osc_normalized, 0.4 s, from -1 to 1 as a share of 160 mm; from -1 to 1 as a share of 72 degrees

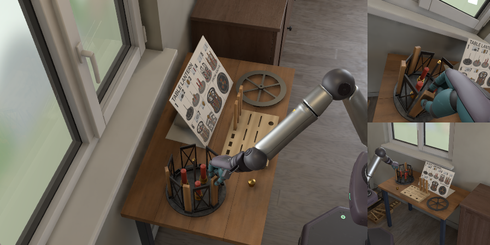R 637 154 185, 17 20 -97, 86 -51 4, 1, tips 17 35 124, 17 57 126, 7 45 63, -10 42 56, -22 42 51. Base. Camera 411 1055 1631, 22 -60 -77, -96 -28 -5

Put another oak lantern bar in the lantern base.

[-0.001, 0.004, -0.023, 0.000, 0.000, 0.000, 0.99, 0.000, 0.000, 0.000, 0.000, 0.000, 0.000, 0.000, 0.000, 0.000, 0.000, 0.000, 0.000, 0.000, 0.000, 0.000, 0.000, 0.000, 0.000]
